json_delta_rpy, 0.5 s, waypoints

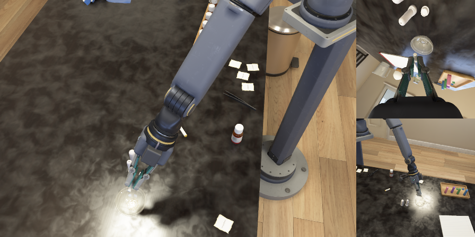R 752 80 103, 56 2 -83, -59 72 -38, 8. Camera 844 403 764, -33 -50 -80, -83 55 -1

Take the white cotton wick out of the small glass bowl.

{"arm": {"position": {"x": -41.2, "y": -10.7, "z": 19.0}, "rotation": {"roll": -28.8, "pitch": 2.3, "yaw": 32.3}, "grip": 0.06}}
